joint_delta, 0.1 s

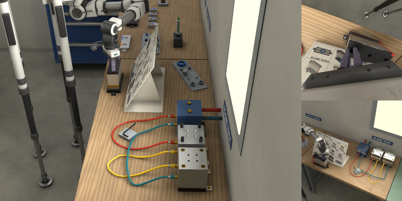R joints 25 97 83 112 81 94 33, 308 -449 142, 0 0 -100, -17 99 0, 11. Torso joints 658. Base. Camera -67 -2181 1230, 25 76 -59, 95 -32 -1

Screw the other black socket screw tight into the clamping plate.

R501493497500505506639489 B500500500
